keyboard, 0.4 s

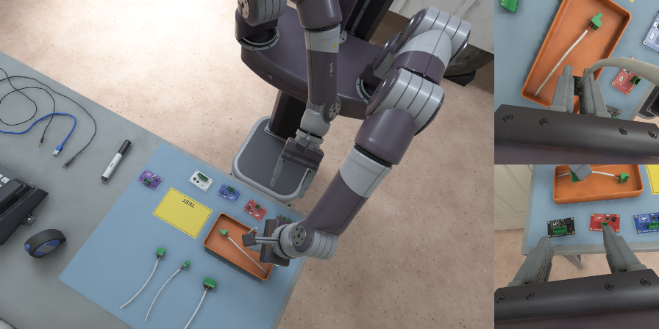R 161 679 226, -29 64 -71, -93 -1 37, 69. L 78 708 83, -38 92 7, 18 0 98, 14. Camera 768, 7 92 39, 100 -8 0

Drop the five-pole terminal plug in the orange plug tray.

R> a12 r36 w45 i5 l2 L> a13 f17 s9 q1 l1 x7
